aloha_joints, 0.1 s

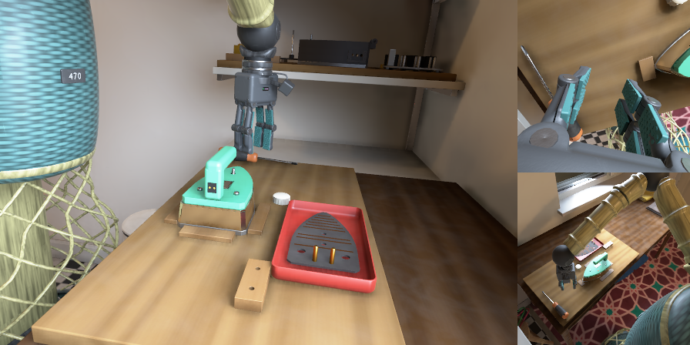R joints 117 11 63 116 -73 -60 121, 544 140 97, 0 1 -100, -46 -89 -1, 47. Torso joints 547. Camera 798 -593 280, -29 90 -31, 94 32 5
[2.040, 0.189, 1.100, 2.019, -1.271, -1.050, 2.115, 0.42, 0.547]

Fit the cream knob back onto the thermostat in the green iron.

[2.056, 0.237, 1.050, 2.008, -1.264, -1.040, 2.282, 0.42, 0.548]
